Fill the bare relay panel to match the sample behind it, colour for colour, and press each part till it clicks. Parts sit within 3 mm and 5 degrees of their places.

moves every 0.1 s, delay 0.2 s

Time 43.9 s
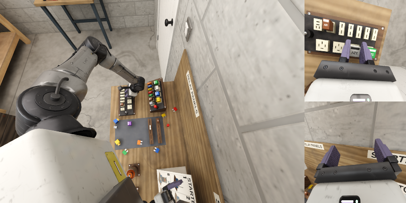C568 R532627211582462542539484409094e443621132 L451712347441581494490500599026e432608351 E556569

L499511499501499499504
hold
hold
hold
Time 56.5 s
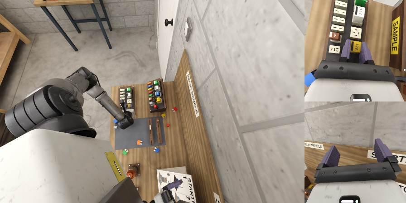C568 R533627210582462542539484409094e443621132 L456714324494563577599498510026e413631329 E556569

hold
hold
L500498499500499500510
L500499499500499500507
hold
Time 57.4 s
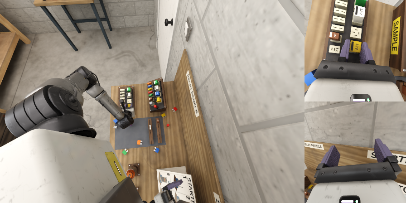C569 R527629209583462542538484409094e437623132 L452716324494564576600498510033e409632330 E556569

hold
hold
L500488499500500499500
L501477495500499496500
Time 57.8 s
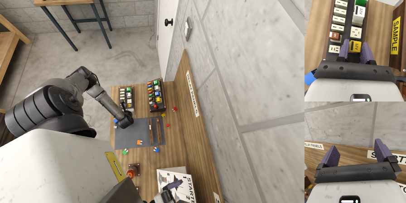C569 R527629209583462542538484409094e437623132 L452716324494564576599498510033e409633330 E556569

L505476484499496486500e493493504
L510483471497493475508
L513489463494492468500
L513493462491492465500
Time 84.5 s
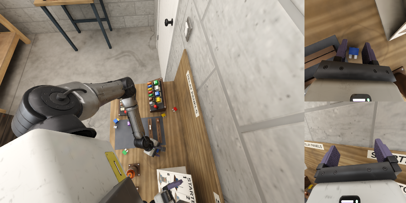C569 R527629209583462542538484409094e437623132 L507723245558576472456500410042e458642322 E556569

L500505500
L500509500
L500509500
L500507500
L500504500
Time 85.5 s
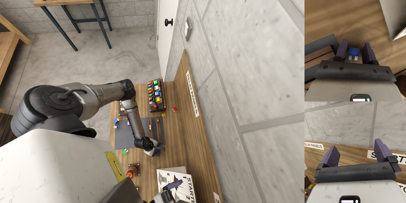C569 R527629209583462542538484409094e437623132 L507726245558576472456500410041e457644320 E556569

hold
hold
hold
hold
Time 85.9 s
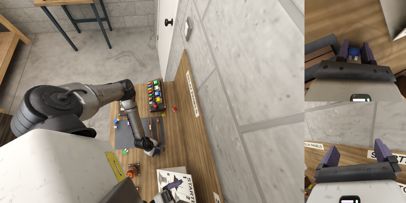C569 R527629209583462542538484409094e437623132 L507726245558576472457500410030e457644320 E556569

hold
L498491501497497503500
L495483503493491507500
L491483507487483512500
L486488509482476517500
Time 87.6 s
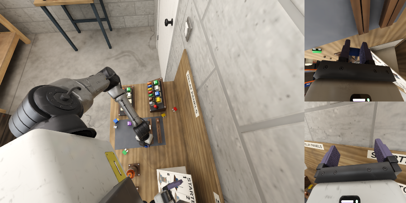C569 R527629209583462542538484409094e437623132 L485717258508592462597485483028e435637332 E556569

L482500511505465531500e497502499
L482500511508465531500
L482501511510465530500
L482501511513465529500
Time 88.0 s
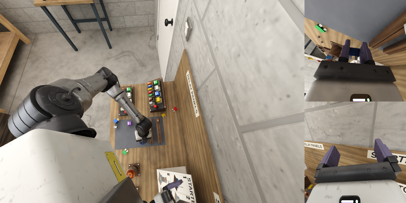C569 R527629209583462542538484409094e437623132 L477716262484591463589530535028e433637332 E556569

L482502511516466528500
L482502511517465527500
L481503511519465526500
L481504512521466525500
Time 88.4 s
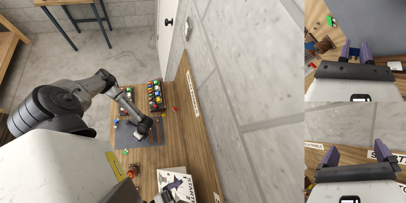C569 R527629209583462542538484409094e437623132 L469717267464587467541547578028e430639329 E556569

L483505511521468523500
L485506510520471521500
L486508508518476518500
L489509507515481514500
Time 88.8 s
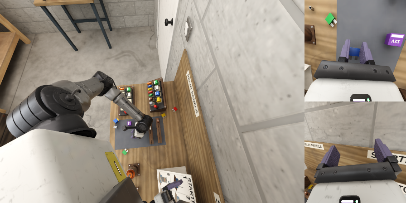C569 R527629209583462542538483409094e437623132 L461718272449581470483524596028e427641326 E556569

L493513504510488509500
L497515502505494504500
L500511500502498501500
L500506500
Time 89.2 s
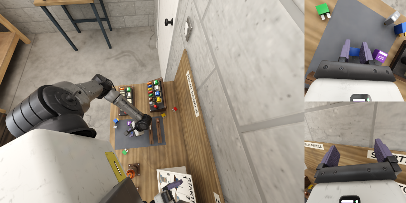C569 R527629209583462542538484409094e437623132 L457722274442576472459502591028e427642324 E556569

hold
L500501500
hold
hold
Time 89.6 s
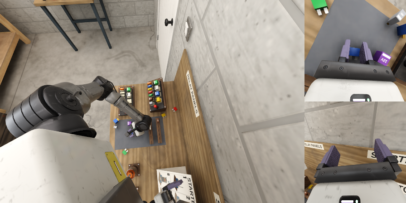C569 R527629209583462542538484409094e437623132 L457725274441576472457500590028e427644323 E556569

L500500500
hold
hold
hold
L500500500500500500513
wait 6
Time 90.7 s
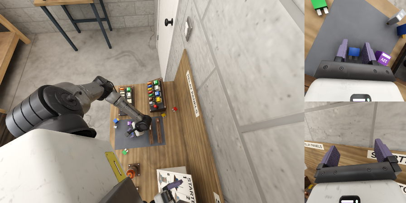C569 R527629209583462542538484409094e437623132 L457725274442576472457500590041e427644323 E556569

hold
L500490500501500497500
L501481500503500493500
L501480502506500488500
L501485501508500483500
L501489500510500479500
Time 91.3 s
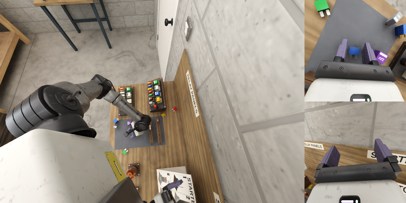C569 R527629209583462542538483409094e437623132 L458721274445580474457500590041e425642325 E556569

L501492501511500477500
L502495501511500477500
L503496501511500477500
L503497501511500477500
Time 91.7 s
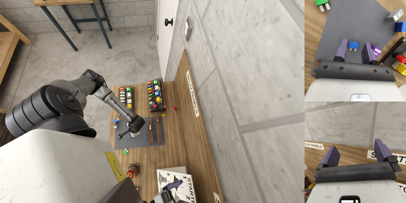C569 R527629209583462542538483409094e437623132 L458716275475596488457500590041e413635328 E556569

L503498502511500477500
L503499502511500477500
L503500501511500477500e480497491
L503501501511500477500
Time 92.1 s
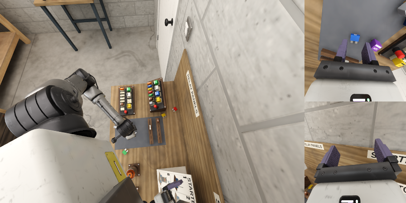C569 R527629209583462542538483409094e437623132 L459715275505600502457500590041e405634327 E556569

L503501502511500477500
L503502502511500477500
L502504501511500479500
L502506501509500482500
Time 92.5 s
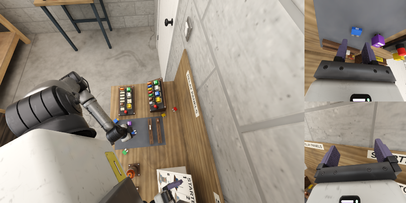C569 R527629209583462542538484409094e437623132 L461715276541589519457500590041e395633320 E556569

L502507501507500485500e497507488
L501511501505500490500
L501513500503500494500
L500510500
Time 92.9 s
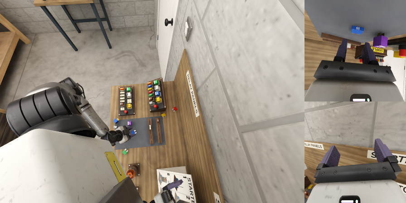C569 R527629209583462542538484409094e437623132 L461718276561573529457500590041e392636314 E556569

L500505500
hold
hold
hold
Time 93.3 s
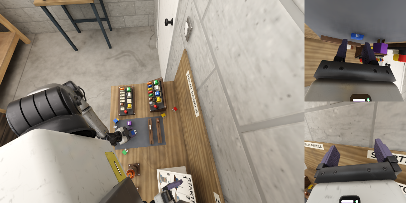C569 R527629209583462542538484409094e437623132 L461721276564571531457500590041e393638312 E556569

L500505501500501500500
L500509501
L500509500500501500500
L500507500
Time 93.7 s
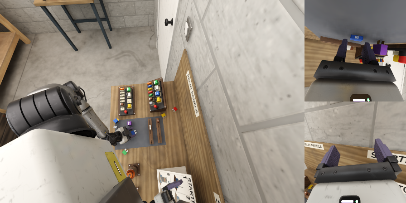C569 R527629209583462542538484409094e437623132 L461723276564571530457500590041e393638312 E556569

hold
hold
L500500500500500500481
hold
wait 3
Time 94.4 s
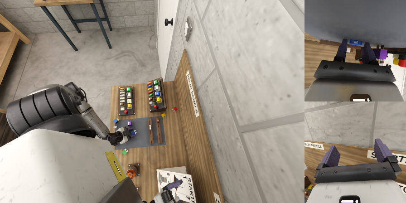C569 R527629209583462542538484409094e437623132 L461725276564571530458500591041e394639311 E556569

hold
hold
hold
hold
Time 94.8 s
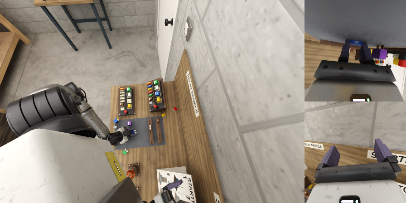C569 R527629209583462542538484409094e437623132 L461725276564571530458500591028e394639311 E556569

hold
L500489501501501501500
L499476505503502502500
L495468515510506506500
L492467526517510510500e496478525
L490471536523514515500e499476528
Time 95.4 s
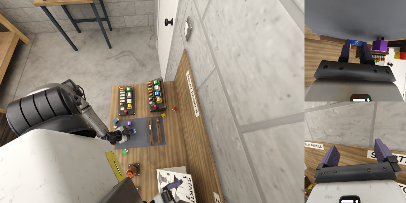C569 R527629209583462542538483409094e437623132 L460717279562572532462492592028e391634316 E556569

L488477542527517519500e500476526
L486482544528518522500e501478524
L485487544527517524500e503480521
L486490545526517527500
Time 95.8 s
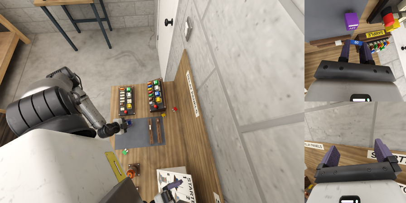C569 R527629209583462542538484409094e437623132 L455706296552573545491452587028e391624327 E556569

L486492544524517530500
L485495544521517532500
L485496544518517533500
L485498543515517535500
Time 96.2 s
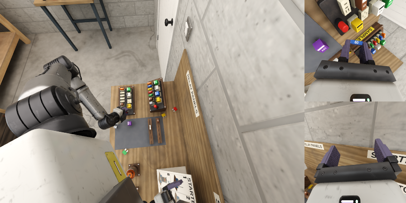C569 R527629209583462542538483409094e437623132 L449703315534573560537431562028e393616335 E556569

L485499543513517536500
L485501543510518536500
L484503542507518536500
L485506540504517534500
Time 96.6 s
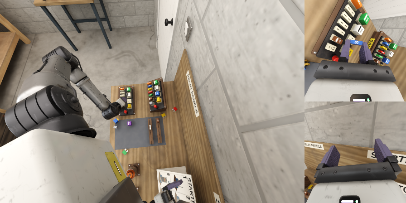C569 R527629209583462542538483409094e437623132 L443702331515572567577449538028e395611339 E556569

L488509536502516530500
L491515528501512523500e511502505
L493520518500508515500
L497522508500504508500
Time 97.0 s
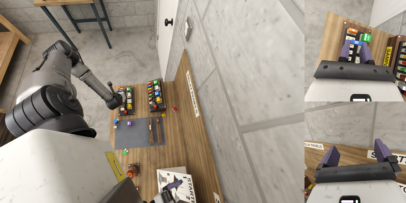C569 R527629209583462542538484409094e437623132 L437706349496571570599493512028e399607343 E556569

L499519501
L500512499
L500506500
hold
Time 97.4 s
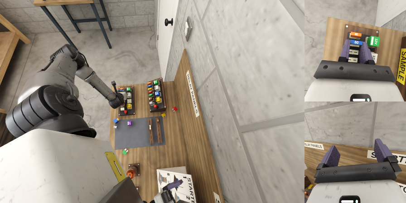C569 R527629209583462542538483409094e437623132 L436714351494571570600500509028e402612342 E556569

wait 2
L500501499
L500502500
L500503500
L500503500
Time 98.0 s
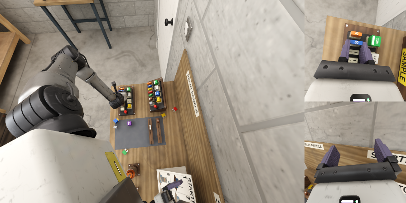C569 R527629209583462542538484409094e437623132 L436715351494571570600500509028e402613342 E556569

L500504499
L500505499
hold
hold
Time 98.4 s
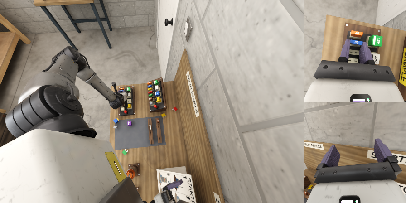C569 R527629209583462542538484409094e437623132 L436716351494571571600500509028e402614342 E556569

hold
L500501500499500500510
L500500500499500500507
hold
L500499500
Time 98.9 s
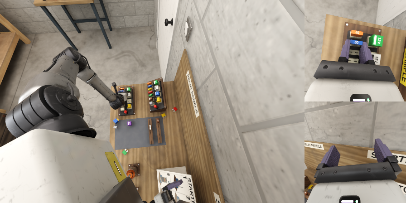C568 R533627210582462542539484409094e443621132 L440714352493571570599500510028e407612341 E556569

L500497503
L500494506
L499492509
L499492510
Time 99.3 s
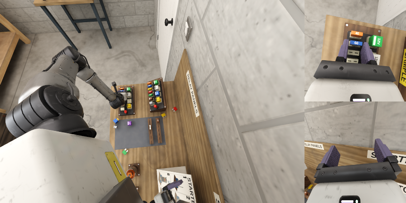C569 R527629209583462542538483409094e437623132 L436715352494571570600500509035e402613342 E556569

L499494508
L500496505
hold
hold
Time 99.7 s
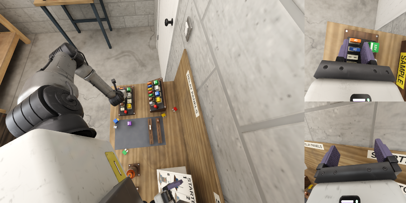C568 R533627210582462542539484409094e443621132 L440710356493571570599500510035e405608343 E556569

L500500501500500500487
hold
hold
hold
hold
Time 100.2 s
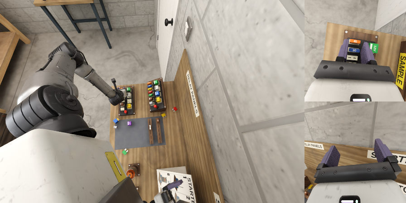C569 R527629209583462542538484409094e437623132 L436713356494571570600500509035e401610343 E556569

hold
hold
L500503500
L500506500
L500507500
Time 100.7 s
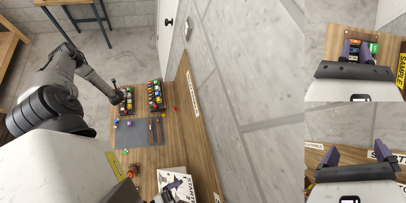C569 R527629209583462542538484409094e437623132 L436713356494571570600500509028e401610343 E556569

L500507500
L500509500
L500511500
L500510500
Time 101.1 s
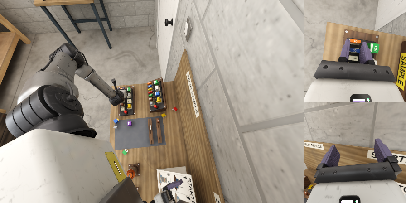C568 R533627210582462542539484409094e443621132 L440712356493571570599500510028e406609343 E556569

L500510500
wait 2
L500507500
L500503500
L500501500
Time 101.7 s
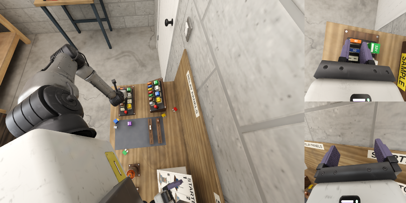C568 R533627211582462542539484409094e443621132 L440712356493570571599500510028e406610342 E556569

L501499500
hold
hold
hold
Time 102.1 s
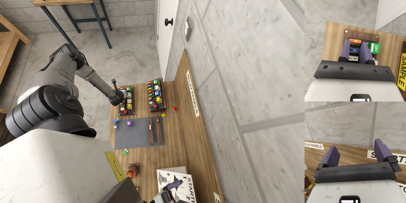C569 R527629209583462542538483409094e437623132 L436714356494571570600500509028e401611343 E556569

hold
L500499500500500500510
L500500500500500500507
hold
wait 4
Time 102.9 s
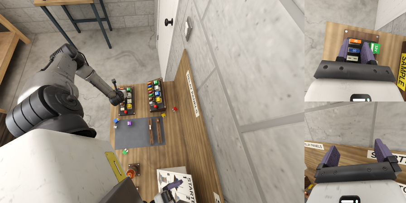C569 R527629209583462542538484409094e437623132 L436714356494571570600500509035e402611343 E556569

hold
L499492492
L498482485
L498475488499500500500
L500471495497499499507
L508465496494493494500
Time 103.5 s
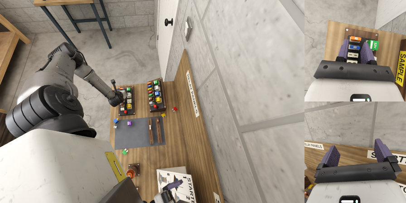C569 R527629209583462542538483409094e437623132 L435709352494571570600500509035e399607344 E556569

L515461491491486488500
L525463485490478482500
L532469481492471479500
L537476479494465478500
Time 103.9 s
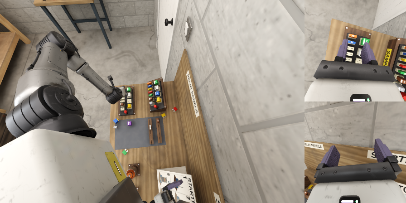C568 R533627210582462542539484409094e443621132 L442694350493577563598492521042e400595346 E556569

L538482479496463478500
L539486479498462478500e517519501
L539490479499462478500
L539494479500461479500
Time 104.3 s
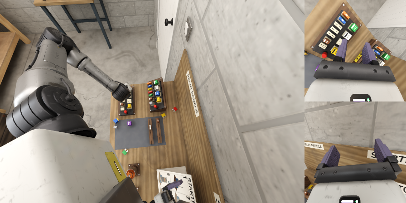C569 R527629209583462542538484409094e437623132 L455684340492586551564465568042e400599348 E556569

L538496478501461480500
L538498478503461481500
L539501479504460481500
L539503480504460481500
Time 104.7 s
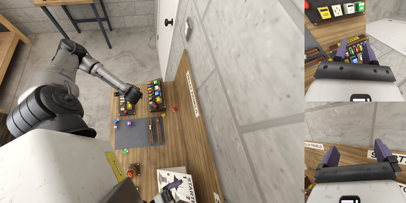C568 R533627210582462542539484409094e443621132 L476679331490588546503454589042e414613344 E556569

L538505479505460481500e531542477
L537508480507461481500
L539510480508461481500
L538513479508462482500
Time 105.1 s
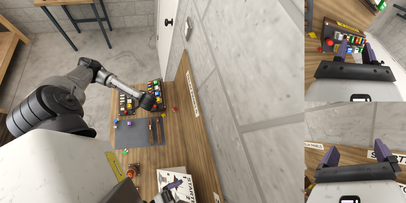C569 R527629209583462542538484409094e437623132 L486682323488588546449455573042e419628337 E556569

L537517480510462482500
L536523481512463482500e534531458
L535528481513465482500e535526457
L532536484514470484500e532521457
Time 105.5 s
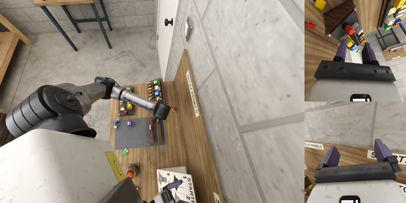C569 R527629209583462542538484409094e437623132 L504689313483585550406471518042e437649316 E556569

L526543487515475487500e531516459
L516541492513485492500
L508536497510493497500
L501532503
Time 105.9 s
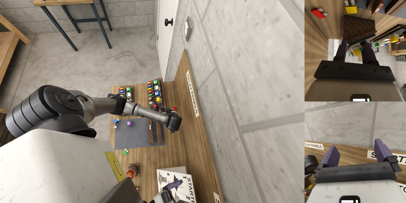C569 R527629209583462542538483409094e437623132 L517705307477578558404492473042e450656300 E556569

L498529506
L496523510
L496517511
L498510508
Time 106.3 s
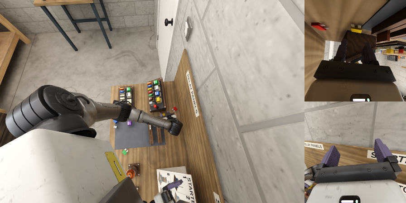C569 R527629209583462542538484409094e437623132 L517718308476574563405495470042e453657296 E556569

L499505503
hold
hold
hold
